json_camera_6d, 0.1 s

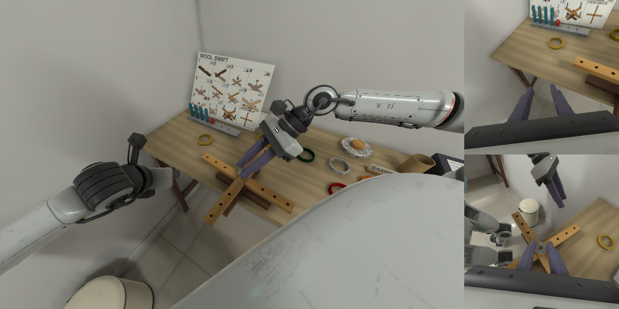R 33 43 463, -62 63 46, -23 -71 67, 30. L -210 64 509, -2 6 100, 100 -2 2, 46. Base. Head -32 47. Camera 489, 0 -68 -73
{"right": {"position": [0.033, 0.043, 0.463], "rotation": [-0.749, -0.311, -0.585, -0.227, -0.710, 0.667], "gripper": 0.030}, "left": {"position": [-0.210, 0.064, 0.509], "rotation": [-0.023, -0.998, 0.056, 1.000, -0.021, 0.022], "gripper": 0.046}, "base": [0.000, 0.000, 0.000], "head": [-0.550, 0.818]}

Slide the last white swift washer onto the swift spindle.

{"right": {"position": [0.033, 0.044, 0.464], "rotation": [-0.746, -0.313, -0.588, -0.226, -0.711, 0.666], "gripper": 0.026}, "left": {"position": [-0.210, 0.064, 0.508], "rotation": [-0.023, -0.998, 0.056, 1.000, -0.021, 0.022], "gripper": 0.046}, "base": [0.000, 0.000, 0.000], "head": [-0.548, 0.818]}
